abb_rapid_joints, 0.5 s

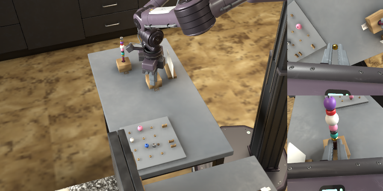R joints 40 15 -66 29 -60 33 -13, 457 -31 58, -9 86 -50, 99 10 0, 9. L joints 78 31 -110 89 -64 -11 128, 456 136 154, 1 0 -100, -34 -94 -1, 12. Torso joints 931. Base. Camera 450 1227 1067, 3 -74 -67, -100 0 -5
T_ROB_R: MoveAbsJ [40.1,15.0,-65.9,29.4,-60.4,33.1,-13.3], vmax, fine, tool0;
T_ROB_R: g_MoveTo 8.6;
T_ROB_L: MoveAbsJ [77.5,30.6,-109.8,89.5,-63.5,-11.1,128.1], vmax, fine, tool0;
T_ROB_L: g_MoveTo 12.0;
Set_torso [930.8];
Set_base [0.0,0.0,0.0];

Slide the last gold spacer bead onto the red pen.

T_ROB_R: MoveAbsJ [39.8,15.4,-65.2,30.4,-60.6,32.4,-13.2], vmax, fine, tool0;
T_ROB_R: g_MoveTo 0.1;
T_ROB_L: MoveAbsJ [79.7,13.5,-105.3,83.4,-71.1,-8.3,136.7], vmax, fine, tool0;
T_ROB_L: g_MoveTo 0.0;
Set_torso [929.4];
Set_base [-0.2,0.0,0.0];
